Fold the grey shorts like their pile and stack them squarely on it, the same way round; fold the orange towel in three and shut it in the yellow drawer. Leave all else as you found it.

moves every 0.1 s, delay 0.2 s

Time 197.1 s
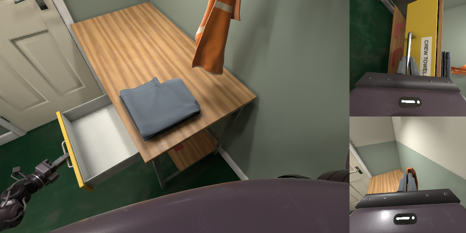C557 R539519407480522595598500520003e609540306 L380689318534541584540412526010e387594231 E486557

L492499497
L492499496e501503496
L492499497
L491499496
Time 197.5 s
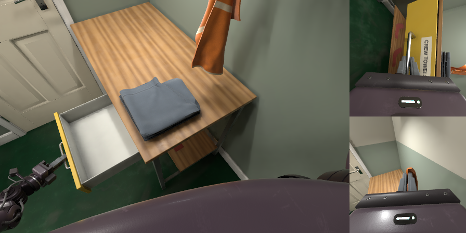C557 R539519407480522595598500520003e608540306 L378689317535541584540412526010e387595230 E486557

L491499496
L492499497
L492499497
L492499497
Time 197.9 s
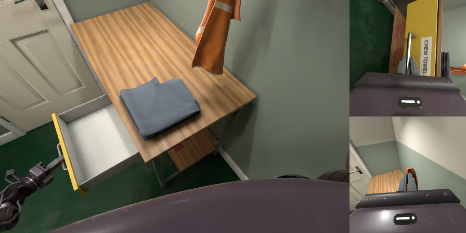C557 R539519407480522595598500520003e608540306 L376689316535541584540412526010e388595229 E486557

L491499496
L491499496
L492499497
L492499497
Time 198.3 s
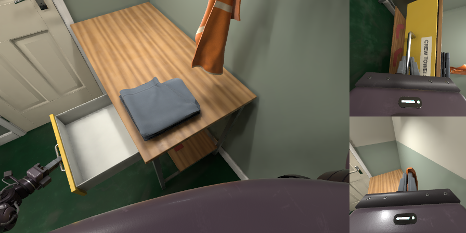C557 R539518407480522595598500520003e608540306 L374689315535541584540412526010e388596229 E486557

L491499496
L491499496
L492499497
L492499497e501502498
